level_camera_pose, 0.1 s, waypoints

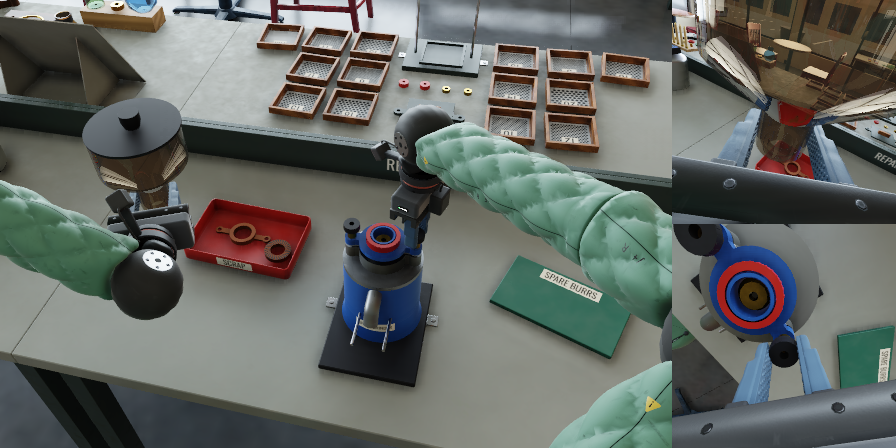R 107 775 717, 0 100 0, 54 0 84, 26. L -300 646 692, -19 16 97, 98 0 20, 47. Base. Camera 1016, -3 72 69, 100 4 0
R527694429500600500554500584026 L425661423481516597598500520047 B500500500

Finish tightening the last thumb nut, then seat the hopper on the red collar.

R527694429500600500512500599037 L425661423481516597598500520037
